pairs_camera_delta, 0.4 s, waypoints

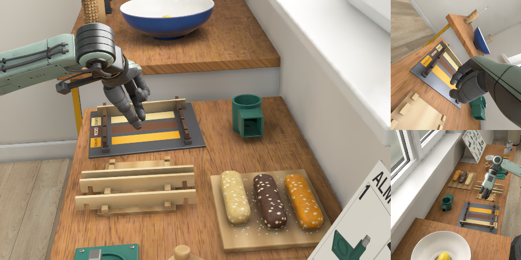R -132 -26 1311, 35 79 49, -10 -49 86, 11, tips 20 41 148, 31 71 150, 8 72 150, -14 49 80. Camera 1433, -4 -90 -44

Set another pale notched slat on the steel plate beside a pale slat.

position x=+9 y=+62 z=-112 rotation rx=-0.7 ry=+2.1 rz=+1.5 grip=+1 thumb thumb_x=+0 thumb_y=+0 thumb_z=+0 index index_x=+0 index_y=+0 index_z=+0 middle middle_x=+0 middle_y=+0 middle_z=+0 ring ring_x=+0 ring_y=+0 ring_z=-1
